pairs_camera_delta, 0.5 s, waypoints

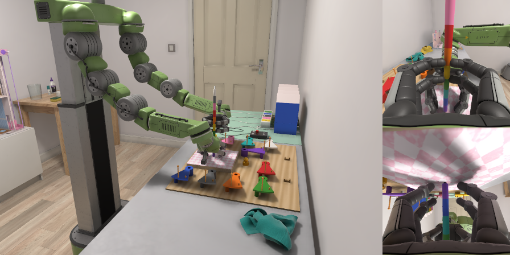R 99 103 1206, 27 34 90, -94 -9 32, 43, tips 18 -30 147, 18 29 147, -18 29 147, -18 -29 147. L 97 0 1159, -25 31 -92, -97 -7 24, 5, tips 18 12 129, 18 -9 129, -18 -9 130, -18 12 130. Base. Camera 1310, -1 -95 -31

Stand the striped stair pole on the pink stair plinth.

R: position x=-2 y=+9 z=+4 rotation rx=+0.0 ry=-0.2 rz=+0.3 grip=+3 thumb thumb_x=+0 thumb_y=-1 thumb_z=+0 index index_x=+0 index_y=+2 index_z=+1 middle middle_x=+0 middle_y=+0 middle_z=+0 ring ring_x=+0 ring_y=+0 ring_z=+0 | L: position x=+1 y=-23 z=-4 rotation rx=+10.0 ry=+0.7 rz=-2.7 grip=+6 thumb thumb_x=+0 thumb_y=+3 thumb_z=+0 index index_x=+0 index_y=-4 index_z=+0 middle middle_x=+0 middle_y=-4 middle_z=+0 ring ring_x=+0 ring_y=+4 ring_z=+0 | base forward=+0 left=+0 turn_left=+0.0
